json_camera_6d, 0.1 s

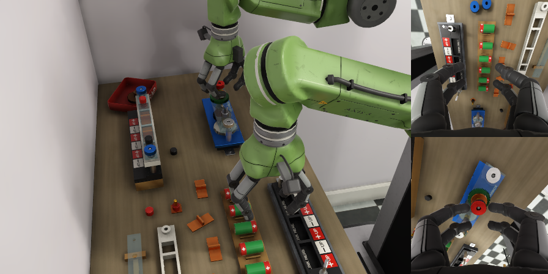R 47 -113 1003, 3 75 66, 77 -44 47, 29, tips 18 -23 131, 18 22 130, -18 22 130, -18 -22 130. L 102 108 681, 3 75 66, -98 14 -11, 55, tips 18 36 146, 18 -36 146, -18 -36 147, -18 36 146. Base. Camera 683, -3 -75 -66
{"right": {"position": [0.047, -0.113, 1.003], "rotation": [-0.643, -0.490, 0.589, 0.766, -0.440, 0.469], "gripper": 0.029, "thumb": [0.018, -0.023, 0.131], "index": [0.018, 0.022, 0.130], "middle": [-0.018, 0.022, 0.130], "ring": [-0.018, -0.022, 0.130]}, "left": {"position": [0.102, 0.108, 0.681], "rotation": [0.171, 0.644, -0.746, -0.985, 0.138, -0.107], "gripper": 0.055, "thumb": [0.018, 0.036, 0.146], "index": [0.018, -0.036, 0.146], "middle": [-0.018, -0.036, 0.147], "ring": [-0.018, 0.036, 0.146]}, "base": [0.000, 0.000, 0.000]}

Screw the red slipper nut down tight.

{"right": {"position": [0.051, -0.118, 1.008], "rotation": [-0.936, -0.208, 0.283, 0.350, -0.624, 0.698], "gripper": 0.029, "thumb": [0.018, -0.023, 0.131], "index": [0.018, 0.023, 0.130], "middle": [-0.018, 0.022, 0.130], "ring": [-0.018, -0.021, 0.130]}, "left": {"position": [0.103, 0.108, 0.681], "rotation": [0.171, 0.644, -0.745, -0.985, 0.138, -0.107], "gripper": 0.056, "thumb": [0.018, 0.035, 0.146], "index": [0.018, -0.036, 0.147], "middle": [-0.018, -0.036, 0.147], "ring": [-0.018, 0.036, 0.147]}, "base": [0.000, 0.000, 0.000]}
